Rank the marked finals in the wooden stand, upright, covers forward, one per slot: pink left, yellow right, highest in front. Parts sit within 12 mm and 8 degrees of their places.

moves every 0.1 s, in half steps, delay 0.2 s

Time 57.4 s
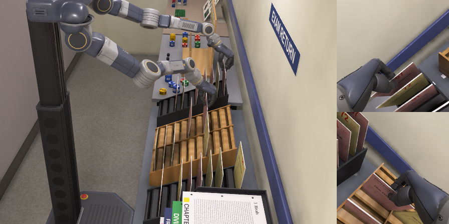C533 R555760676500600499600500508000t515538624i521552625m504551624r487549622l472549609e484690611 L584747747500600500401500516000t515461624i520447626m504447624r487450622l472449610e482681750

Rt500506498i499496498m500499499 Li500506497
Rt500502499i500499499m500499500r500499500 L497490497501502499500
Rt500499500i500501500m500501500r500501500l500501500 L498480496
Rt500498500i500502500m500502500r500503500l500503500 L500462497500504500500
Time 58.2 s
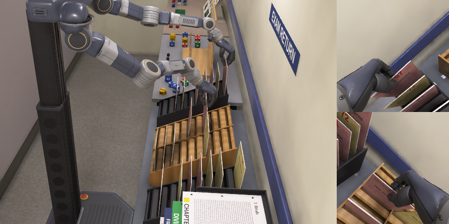C533 R555759677500600499600500508006t515534624i521555625m504555623r487553622l472553609e484690611 L586736747500600500402500520000t515459624i521445625m504447624r487450622l472449610e482677752

R498440493m500504501r500507500l500507500 L504418490
R498430485r500504500l500505500e516476476 L503428476
R498430469 L499442462
R496444448 L495458442
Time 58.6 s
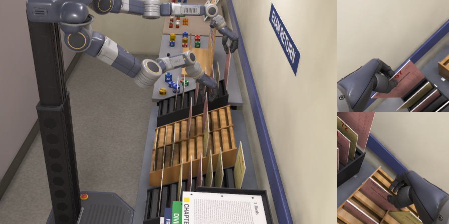C533 R555747675500600499600500508013t515532624i521561625m504561625r487561622l472563609e486686607 L587718745500600500403500523000t515459624i521445625m504447624r487451622l472449610e484669755

R492462428 L493468427
R491480411 L492472413t500491497m501502500r501503499e515486486
R490494397 L492474401
R488500390e467512420 L491474396
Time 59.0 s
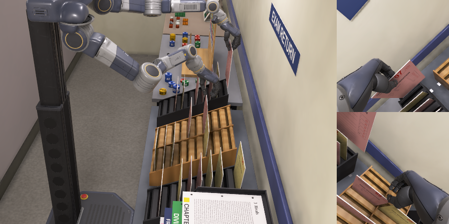C533 R555738660500600499600500508014t515532624i521561625m504561625r488562622l472564609e484687592 L587711730500600500403500523000t515459624i521445625m504447624r487451622l472449610e485666754

R488500390e463508421 L489474396
R490500392e458508430 L485474400
R490502392500502500500e454508435 L478476408
R487502392e453506439 L463476421
